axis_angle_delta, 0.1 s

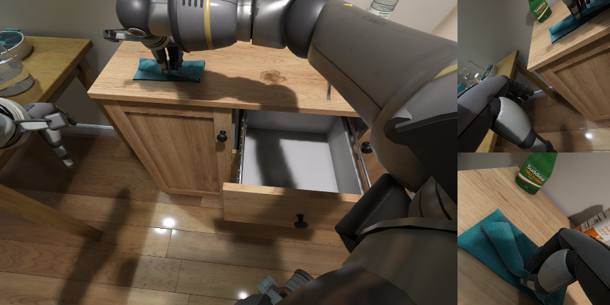R 814 -241 834, 0 0 -100, 73 -68 0, 1, tips 13 26 104, 17 40 105, 2 38 106, -11 38 102, -24 40 92. L 677 40 870, 4 -1 -100, -95 30 -4, 81, tips 13 10 103, 18 -89 104, 3 -89 105, -11 -90 102, -24 -88 86. Camera 305 -45 1185, 43 -35 -83, -63 -77 0

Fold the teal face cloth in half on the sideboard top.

right position: 0.5 -0.4 0.7; gripper: 0.0; thumb: 0.2 1.7 -0.5; index: -0.1 -0.9 -0.4; middle: 0.1 -0.5 -0.2; ring: 0.0 0.0 0.0; little: 0.0 0.1 0.0
left position: 0.0 0.0 0.0
